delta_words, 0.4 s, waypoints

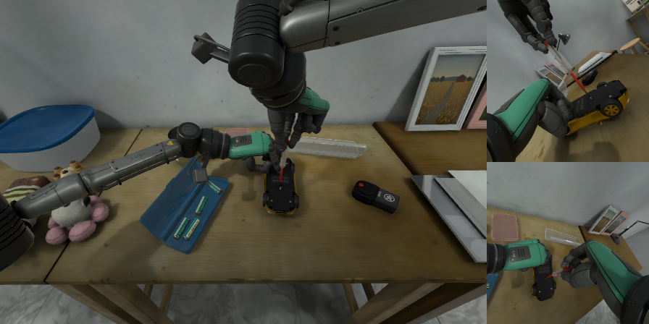R 73 238 320, 3 100 5, 64 -5 77, 2, tips 16 39 124, 24 57 125, 6 54 125, -10 43 56, -22 41 52. L 75 367 380, 59 80 6, -80 60 -5, 0, tips 21 -44 80, 17 -51 125, 6 -44 74, -10 -40 66, -22 -39 60. Base. Head 5 25. Camera 418, -2 67 75, 100 2 0

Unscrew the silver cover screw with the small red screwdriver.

R left 2 tipnear 1 cw 28 tipright 1 close 1t502509497i498491497m500498499r500500500l500500500 L down 2 tipaway 0t500501500i499497500m500500500r500500500l500500501 B500500500 E499500
